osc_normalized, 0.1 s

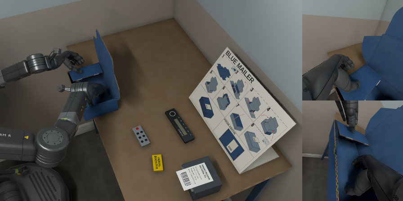R 547 -93 877, 3 -2 -100, 75 67 1, 69, tips 13 4 124, 21 91 125, 4 85 125, -13 88 122, -27 89 109. L 572 67 959, 58 -35 -73, -55 -83 -3, 48, tips 16 -16 125, 21 -79 125, 4 -79 125, -13 -80 122, -28 -82 109. Base. Camera 243 -924 1941, 38 50 -78, 80 -60 0

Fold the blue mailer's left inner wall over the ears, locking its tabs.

[0.000, 0.000, 0.000, 0.000, 0.000, 0.000, -0.13, 0.001, -0.012, 0.006, 0.000, 0.000, 0.000, 0.000, 0.000, 0.000, 0.000, 0.000, 0.000, 0.000, 0.000, 0.000, 0.033, -0.007, -0.061, -0.007, 0.047, 0.032, -0.01, -0.002, -0.028, 0.002, 0.000, 0.000, 0.000, 0.000, 0.000, 0.000, 0.000, 0.018, 0.000, 0.000, 0.016, 0.000, 0.000, 0.000, 0.000]
